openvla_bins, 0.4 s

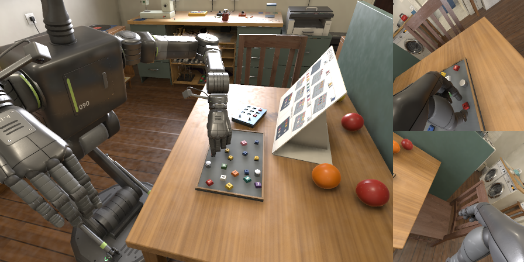R -198 88 349, 4 80 60, 87 27 -42, 96, tips 15 -12 123, 21 106 124, 4 106 125, -13 107 122, -28 104 102. L 59 63 788, 3 80 60, 2 -60 80, 10, tips 15 -29 124, 15 -64 126, 6 -44 74, -9 -41 66, -22 -39 59. Camera 560, -4 -80 -60

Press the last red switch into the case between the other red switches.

128 128 128 128 128 128 255 128 128 128 128 128 128 128 128 128 128 128 128 128 128 128 128 134 132 128 128 127 10 128 125 128 128 132 128 128 128 128 128 128 128 128 128 128
